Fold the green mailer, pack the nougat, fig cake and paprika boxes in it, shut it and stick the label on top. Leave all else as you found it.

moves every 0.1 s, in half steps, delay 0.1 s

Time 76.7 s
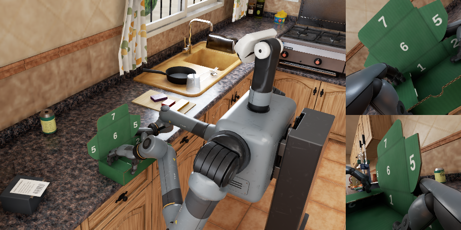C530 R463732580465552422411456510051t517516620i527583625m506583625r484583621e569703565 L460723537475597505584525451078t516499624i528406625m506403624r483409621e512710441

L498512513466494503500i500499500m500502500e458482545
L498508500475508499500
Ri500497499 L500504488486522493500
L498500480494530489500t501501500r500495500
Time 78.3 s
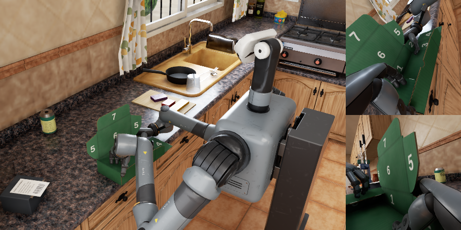C530 R463732579465552422411456510050t518516621i527583624m506583625r484583621e569703565 L457722530489599501519503402057t519487624i527415625m506411624r484414621e492699425

Ri500497501 L481506508506536491500t497503500i500499500m500502501
Rt486483498 L481506508509536492500t497503500m500503501
L481508508509536492500t497500500i500503500r500502500
Rt487484498 L482508510510534490500t498493500i500502500m500501500r500503500
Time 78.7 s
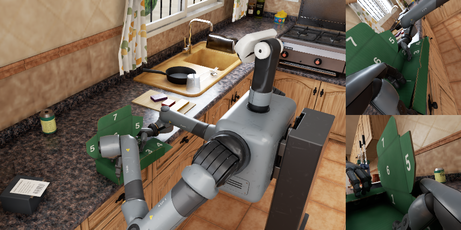C530 R463732579465552422411455510050t518517621i527583625m506583625r484583621e570703565 L455722531497599510489509401062t518493624i527414625m506414625r484415621e487695425

Rt487485498 L484508509508534490500t500480498i499509499m500504499r500504500
L489508508509532492500t502469495i499516499m500508499r500503500
L494510509509526494500t502468493i499517498m500510499r500503500
L496510513511524494500t502470492i499515497m500513498r500503500
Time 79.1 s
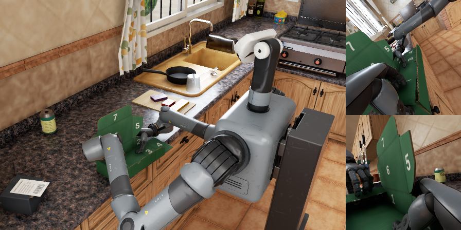C530 R463732579465552422411455510050t518517620i527583625m506583625r484583621e570703565 L453723532506598516468517407039t518479623i526428624m506420624r484419621e483692428

Rt486484499 L500512520509524496500t501474493i499511498m500511499r501508500
L501514524505522497500t500480495i500506499m500506499r501509500
Rt486482499 L503518526500518500500t499485497i500500501m500502500
R505530497t487484499 L504524528487512507500t498489499i500497501m500499501
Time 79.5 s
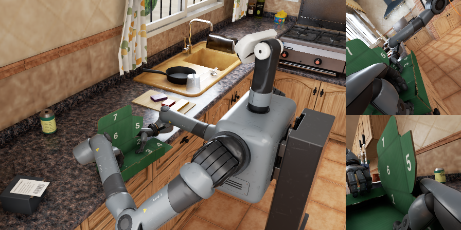C530 R463732579465552422411456510050t517516620i527583625m506583625r484583621e569703565 L452723532510598519455522413029t520477623i525435623m506429623r485427621e481691432

Rt487485499i500497499 L506526527476506513500t497493499i501494501m500497501
Rt487484499 Lt498495499i501494501m500496501
L505514515495500503500t499495499i501495501
R505530497t487481499 Lt499494500i500496501
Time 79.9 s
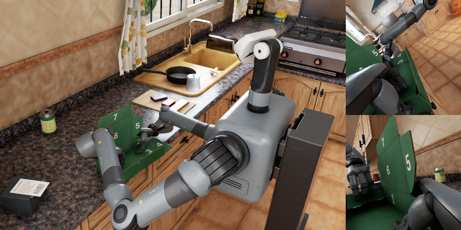C530 R463732579465552422411456510050t518517620i527584624m506583625r484583621e570703565 L453726534504600508450509414041t518484623i526428624m506425624r485429621e479689435

Rt487485499 Lt499489499i500499500
Rt487482499 L500512508498502498500t500483498i500504499m500502500r500501500
R505530497t487484499 L491518504491510504500t501473494i499510498m500505499r500502500
Ri499496500 L484526503485518507500t502468492i499512497m500506499r500503500
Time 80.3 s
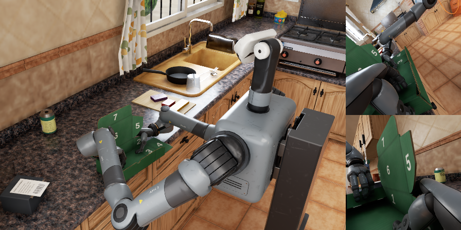C530 R463732579465552422411456510050t518517621i527584624m506583625r484583621e570703565 L452726534504600506449507415039t518482624i526429624m506426624r485428621e478688437

R504530497 L489534508485514509500t500476494i500507498
Rt488484499i499495501 L498538513487506507500t499484497r500504499
L505536513493502504500t498492499i500500501m500500501r500501500
L505528513498502500500t500491499i500500501r500501500
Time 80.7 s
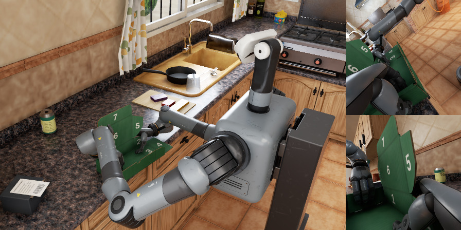C530 R463732579465553422411456510050t518517621i527584625m506583625r484583621e569703565 L450731533498600496442496419023t518472622i525436622m506431623r486432620e476686441

Rt487482499 L502520510502502498500t501489498
Rt487483499 L499512504505502497500t502484496i500504499m500501499r500501500
Rt487484499 L496510503505502495500t503476492i499508497m500504498r500503500
Ri499496499 L496510503505502495500t503475491i499509497
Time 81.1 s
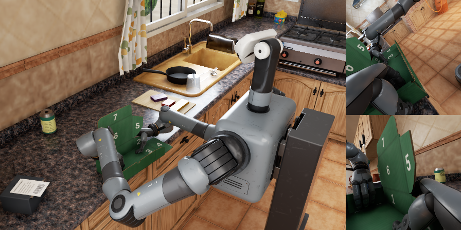C530 R462732579465552422411456510050t518516621i527583625m506583625r484583621e569703565 L450733533500600499440499420022t517472622i525434623m506431623r486433621e476686440

Rt487484498 L497508505505502495500i499511497m500503499
L496506503507500495500t503474491i499514496m500506499r500505499
Rt487485498 L496506503507500493500i499515496
Rt487483499 L494504501505500495500t503474491i499516495m500507499
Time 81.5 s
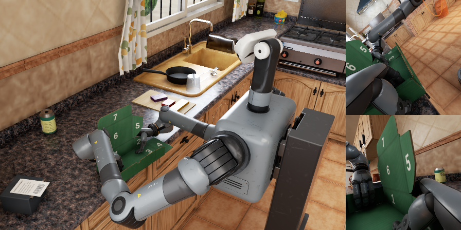C530 R462732579465552422411456510050t518516620i527583624m506583625r484583621e569703565 L449733532504600504439506421017t518469622i525435623m506434623r486434621e477687439

Rt487484499 L494502501507500495500r500505498
L494500501509500492500t503476491i499515495m500506499r500505499
Rt486482499 L494498501510500490500t502477491i499515495m500506498r500504499
L495498503511500492500t502479492m500505499r500504499
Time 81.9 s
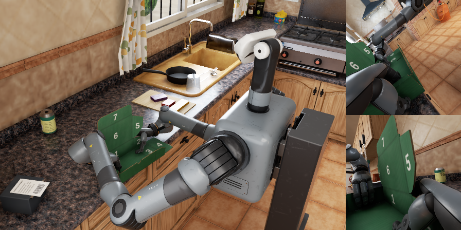C530 R462732579466552422411456510050t518516620i527583624m506583625r484583621e569703565 L448733531509599510439514422004t518461621i525441622m506439622r486438620e477688438

Rt487484499 L497498505t502480492i499513495m500505499r500504499
Ri499497501 Li499514495
Lt502479492i499515494m500506498
Lm500507497r500504499
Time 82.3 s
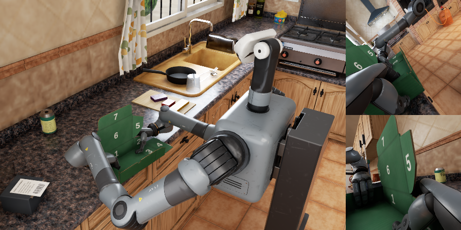C530 R462732579465552422411456510051t518516620i527583625m506583625r484583621e569703565 L448732531511599513439517422004t518461621i525441623m506440623r486439620e478688438

Rt487485498 Lt503478491i499515494
L499500506498498502500r500504499
L500504508488500511500
Rt486485499 L502508510475500519500
L502510512470498522500
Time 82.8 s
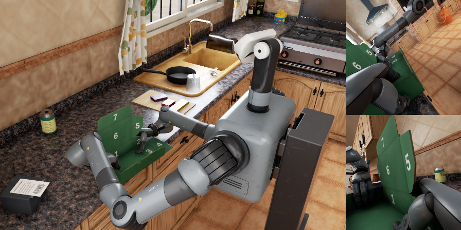C530 R462732579465552422411456510050t518516620i527583625m506583625r484583621e569703565 L448733531506600507438509422004t518461622i525442623m506440623r486440620e477687439

Ri500497499 L502514512470498522500
Rt486484499 L502520510470500524500
R505530497 L502522510472500522500
Rt487485499 L500522508482500514500
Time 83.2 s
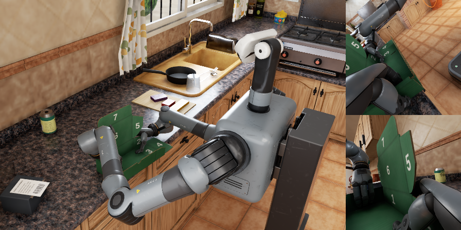C530 R463732579465552422411455510050t518516620i527583624m506583625r484583621e569703565 L449733531488598486439482423004t518463622i524443622m506442621r486442619e474683444

Rt486482499 Lt503474489i499512496m500503500
Rt487484499 Lt503472487i499510496
Rt487485499
Rt487484499
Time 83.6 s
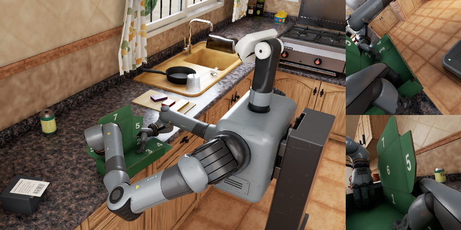C530 R463732579465553422411456510050t518517620i527584624m506583625r484583621e569703565 L449733531485597482440476424004t518464623i524444622m506443622r486442619e474683444

L496516503t501484494i500506498m500502500
Rt487485499 L496510503t500499500i500501500m500501500
Rt487482499 L497506505t500501500i500499500m500499500r500499500
Ri499495500 Lt500501500i500498500m500498500r500498500
Rt487483499 L496506501498498500500t500501499i500498500m500497500r500497500
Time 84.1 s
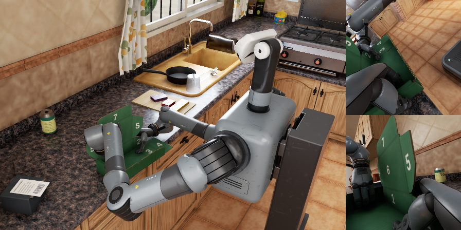C530 R463732579466552422411456510050t518517620i527584624m506583625r484583621e570703565 L449733532485597481440476424008t518467623i524443622m506442622r486442619e474683444

Rt487484499 L496504501t500501499i500497500m500497500r500496500
L489492504503498495500t500508500i501491501m500491501r499493501
L476468513516494487500t499508501i501488502m500491502r499492501
Rt487485499i499495501 L475448519514492489500i501491502m500493502
